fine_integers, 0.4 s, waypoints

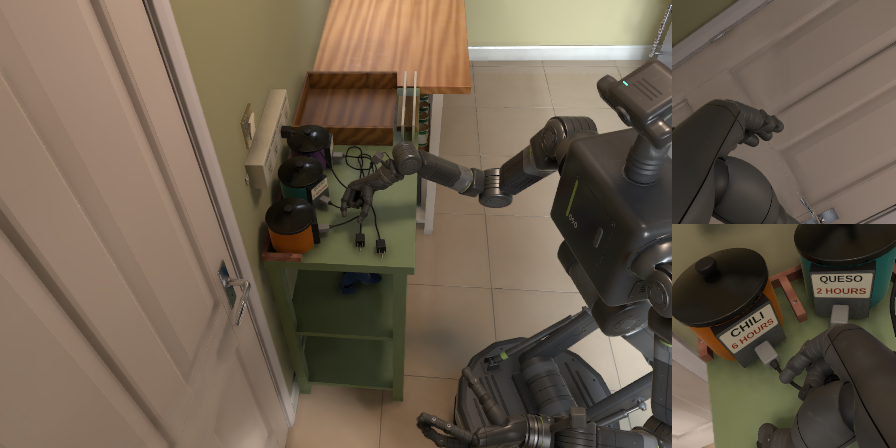R 521 -359 932, 47 57 -68, 62 -76 -21, 26, tips 15 19 124, 15 75 125, 6 44 74, -10 40 66, -22 39 60. L 476 300 1141, 55 -82 16, -83 -56 -2, 96, tips 15 12 123, 21 -106 124, 4 -106 125, -13 -107 122, -28 -104 102. Base. Camera 675 698 2056, -7 -68 -73, -98 18 -7
52101,-35896,93201,-24163,-7430,-9237,2557,1451,1864,12416,1502,7473,12518,637,4368,7424,-957,4031,6574,-2151,3870,5960,47592,30009,114111,14727,-8027,17540,9600,1503,1196,12310,2112,-10564,12424,397,-10617,12530,-1256,-10691,12154,-2815,-10437,10222,0,0,0

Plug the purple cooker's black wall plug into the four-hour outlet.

49614,-34840,92991,-21500,-12109,-9148,2568,1465,1841,12418,1497,7481,12517,622,4393,7369,-957,4033,6579,-2136,3871,5972,47594,30001,114110,14726,-8032,17547,9600,1501,1195,12310,2112,-10563,12425,397,-10616,12531,-1257,-10691,12154,-2815,-10436,10223,-2,0,-1
